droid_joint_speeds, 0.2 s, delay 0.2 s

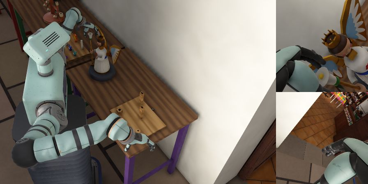R joints 42 128 -27 113 135 -67 36, 373 -422 490, 0 0 -100, 100 0 0, 81, tips 13 -10 103, 18 89 104, 3 90 105. L joints -10 41 67 118 105 -134 34, 217 605 298, 1 8 -100, -97 -25 -3, 56, tips 13 -5 104, 20 -73 106, 6 -73 105. Torso joints 352. Base. Camera 221 -992 1433, 15 67 -73, 99 -15 6

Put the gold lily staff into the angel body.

[0.00, 0.00, 0.00, 0.00, 0.00, 0.00, 0.00, 0.00, 0.000, 0.000, 0.000, 0.000, 0.000, 0.000, 0.000, 0.000, 0.000, -0.12, 0.27, 0.04, -0.02, 0.24, -0.01, 0.23, 0.31, 0.000, 0.000, 0.000, 0.000, 0.000, 0.000, 0.000, 0.000, 0.000, 0.000, 0.000, 0.000, 0.00]
